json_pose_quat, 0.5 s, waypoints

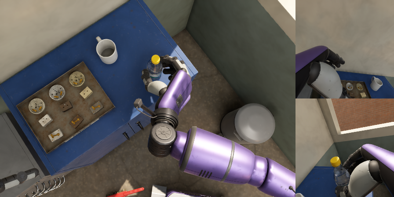R 889 377 1015, 55 53 -64, 69 -73 -1, 54, tips 26 40 217, 37 120 219, 7 121 220, -22 115 213, -48 119 191. L 504 764 1219, 66 -45 -60, -58 -82 -3, 168, tips 26 18 216, 37 -182 218, 7 -183 219, -22 -184 213, -49 -181 180. Camera 573 361 2060, 18 2 -98, 16 -99 0
{"right": {"position": [0.889, 0.377, 1.015], "rotation": [0.158, -0.843, -0.334, -0.391], "gripper": 0.054, "thumb": [0.026, 0.040, 0.217], "index": [0.037, 0.120, 0.219], "middle": [0.007, 0.121, 0.220], "ring": [-0.022, 0.115, 0.213], "little": [-0.048, 0.119, 0.191]}, "left": {"position": [0.504, 0.764, 1.219], "rotation": [0.123, 0.851, -0.278, 0.429], "gripper": 0.168, "thumb": [0.026, 0.018, 0.216], "index": [0.037, -0.182, 0.218], "middle": [0.007, -0.183, 0.219], "ring": [-0.022, -0.184, 0.213], "little": [-0.049, -0.181, 0.180]}}

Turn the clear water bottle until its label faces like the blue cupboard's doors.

{"right": {"gripper": 0.073, "thumb": [0.026, 0.028, 0.218], "index": [0.037, 0.134, 0.219], "middle": [0.007, 0.135, 0.220], "ring": [-0.022, 0.133, 0.213], "little": [-0.048, 0.138, 0.191]}}
